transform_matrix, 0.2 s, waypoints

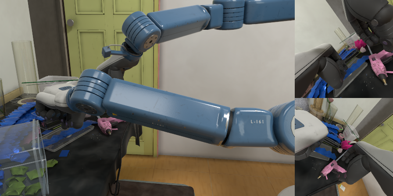R 905 164 828, 0 -1 -100, 77 -63 0, 54, tips 22 30 176, 29 104 178, 6 106 178, -18 107 173, -39 110 155. L 1030 261 796, 35 -29 -89, -67 58 -45, 0, tips 29 -63 114, 24 -68 177, 9 -62 106, -14 -57 94, -31 -55 85. Camera 681 947 1139, 13 -93 -33, -99 -13 0
right matrix: 0.634 0.773 0.000 0.905 0.773 -0.634 -0.005 0.164 -0.004 0.003 -1.000 0.828; gripper: 0.054; thumb: 0.022 0.030 0.176; index: 0.029 0.104 0.178; middle: 0.006 0.106 0.178; ring: -0.018 0.107 0.173; little: -0.039 0.110 0.155
left matrix: -0.649 -0.674 0.353 1.030 -0.761 0.582 -0.286 0.261 -0.013 -0.454 -0.891 0.796; gripper: 0.000; thumb: 0.029 -0.063 0.114; index: 0.024 -0.068 0.177; middle: 0.009 -0.062 0.106; ring: -0.014 -0.057 0.094; little: -0.031 -0.055 0.085

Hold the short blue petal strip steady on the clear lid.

right matrix: 0.635 0.772 0.001 0.906 0.772 -0.635 -0.005 0.164 -0.003 0.004 -1.000 0.813; gripper: 0.058; thumb: 0.021 0.027 0.176; index: 0.030 0.106 0.178; middle: 0.006 0.107 0.178; little: -0.039 0.109 0.155
left matrix: -0.649 -0.675 0.352 1.030 -0.761 0.583 -0.286 0.261 -0.012 -0.453 -0.891 0.795; thumb: 0.030 -0.063 0.114; index: 0.025 -0.068 0.177; little: -0.032 -0.055 0.086
